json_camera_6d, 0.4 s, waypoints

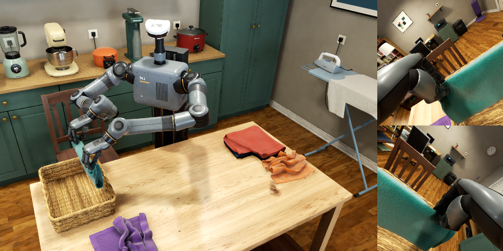R -546 75 1531, -26 88 39, -81 2 -58, 6, tips 8 29 123, 24 49 125, 6 53 127, -13 49 122. L -436 170 1382, -25 89 38, 82 -2 58, 3, tips 22 -31 124, 24 -52 125, 6 -50 125, -13 -48 121. Base. Camera 1915, 3 -85 -53
{"right": {"position": [-0.546, 0.075, 1.531], "rotation": [0.519, 0.471, -0.713, -0.814, 0.017, -0.581], "gripper": 0.006, "thumb": [0.008, 0.029, 0.123], "index": [0.024, 0.049, 0.125], "middle": [0.006, 0.053, 0.127], "ring": [-0.013, 0.049, 0.122]}, "left": {"position": [-0.436, 0.170, 1.382], "rotation": [-0.519, -0.456, 0.723, 0.818, -0.019, 0.575], "gripper": 0.003, "thumb": [0.022, -0.031, 0.124], "index": [0.024, -0.052, 0.125], "middle": [0.006, -0.050, 0.125], "ring": [-0.013, -0.048, 0.121]}, "base": [0.000, 0.000, 0.000]}

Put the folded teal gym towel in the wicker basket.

{"right": {"position": [-0.548, 0.155, 1.583], "rotation": [0.499, 0.477, -0.724, -0.826, 0.008, -0.564], "gripper": 0.000, "thumb": [0.021, 0.065, 0.109], "index": [0.022, 0.028, 0.114], "middle": [0.006, 0.038, 0.119], "ring": [-0.012, 0.043, 0.119]}, "left": {"position": [-0.440, 0.252, 1.431], "rotation": [-0.499, -0.465, 0.731, 0.827, -0.003, 0.563], "gripper": 0.000, "thumb": [0.021, -0.066, 0.109], "index": [0.022, -0.029, 0.114], "middle": [0.006, -0.039, 0.119], "ring": [-0.012, -0.048, 0.121]}, "base": [0.000, 0.000, 0.000]}
